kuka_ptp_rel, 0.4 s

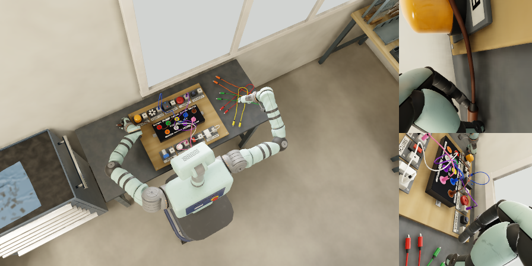R joints -13 75 47 104 140 -104 -27, 357 -502 1060, 23 -13 -97, 51 86 0, 11, tips 13 23 104, 13 55 105, 5 36 62. L joints 68 40 -77 78 35 -74 57, 651 213 831, 31 62 -72, -90 44 0, 10, tips 13 -23 104, 13 -56 105, 5 -36 62. Torso joints 244. Base. Camera -151 214 2694, 26 -22 -94, -48 -88 7

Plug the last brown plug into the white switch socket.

R: PTP_REL {A1 0.04, A2 0.02, A3 -0.06, A4 -0.05, A5 -0.01, A6 0.01, A7 -0.02}
R: GRIP(10.5)
L: PTP_REL {A1 -0.03, A2 -0.05, A3 0.00, A4 -0.04, A5 -0.04, A6 0.00, A7 0.02}
L: GRIP(0.0)
L: SET_thumb({thumb_x 0.2, thumb_y -8.1, thumb_z -2.1})
L: SET_index({index_x 1.1, index_y 8.7, index_z -2.0})
L: SET_middle({middle_x 0.0, middle_y 0.1, middle_z -3.2})
